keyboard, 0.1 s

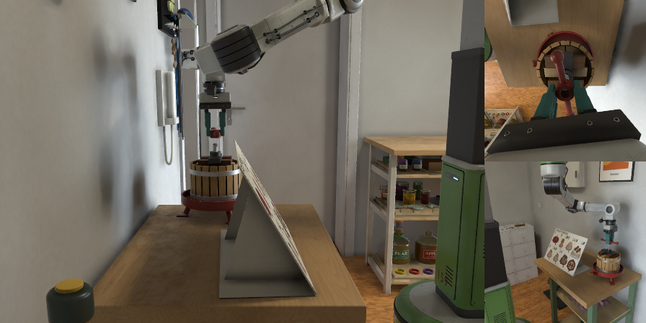R -86 140 1384, 0 100 1, -99 0 -15, 34. Base. Camera 410, 0 17 99, 100 1 0

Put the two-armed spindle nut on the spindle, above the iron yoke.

> f3 x33
